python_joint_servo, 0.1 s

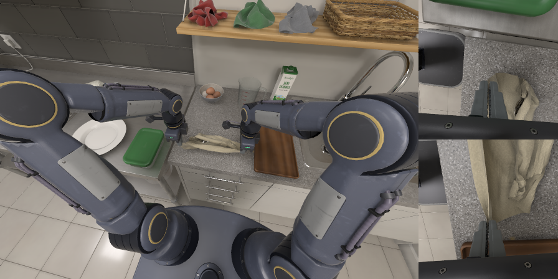R joints -43 35 -23 103 -7 52 114, 423 -58 72, 0 0 -100, 100 6 0, 2. L joints 4 16 11 113 -27 57 -64, 395 217 94, 0 0 -100, 100 6 0, 2. Torso joints 542. Base. Head 11 54. Camera 44 15 636, 58 12 -81, 20 -98 0
right.servo_j([-0.742, 0.614, -0.394, 1.799, -0.128, 0.911, 1.998])
right.gripper.move(0.002)
left.servo_j([0.069, 0.272, 0.191, 1.972, -0.479, 0.995, -1.114])
left.gripper.move(0.002)
torso.move(0.542)
base.move(0.000, 0.000, 0.000)
head.move(0.199, 0.937)

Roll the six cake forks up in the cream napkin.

right.servo_j([-0.750, 0.615, -0.394, 1.849, -0.130, 0.862, 2.006])
right.gripper.move(0.004)
left.servo_j([0.077, 0.268, 0.179, 2.042, -0.498, 0.930, -1.086])
left.gripper.move(0.004)
